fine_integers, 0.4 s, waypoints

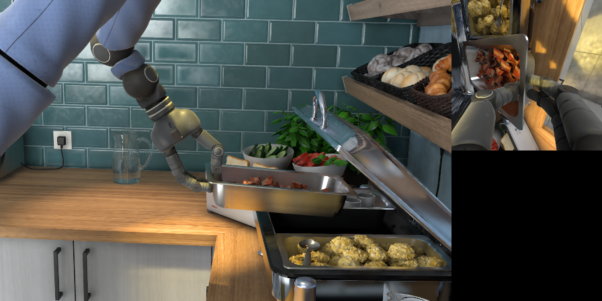R 645 -132 299, 45 -35 -82, -64 51 -57, 2, tips 0 -14 176, 15 11 178, -15 11 178. Camera -125 -1016 612, 66 72 -21, 74 -67 2
64525,-13186,29873,-12042,24876,-7771,216,0,-1410,17613,1517,1060,17758,-1517,1054,17770

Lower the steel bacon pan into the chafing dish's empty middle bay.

69726,-18390,28257,-11597,25222,-7863,0,0,955,16365,1517,-811,16870,-1517,-821,16865
